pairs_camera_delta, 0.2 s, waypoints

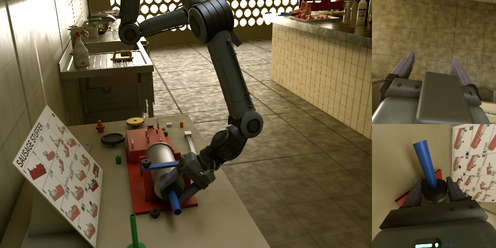R -39 192 1071, -72 66 22, -68 -62 -39, 61. L 229 -391 1774, 64 62 44, 17 45 -88, 94. Base. Camera 643, -4 -93 -37

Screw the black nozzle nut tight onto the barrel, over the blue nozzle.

R: position x=+0 y=+0 z=+0 rotation rx=-0.1 ry=+0.2 rz=-1.7 grip=+13 | L: position x=+0 y=+0 z=+0 rotation rx=-0.1 ry=+0.0 rz=+0.0 | base forward=+0 left=+0 turn_left=+0.0
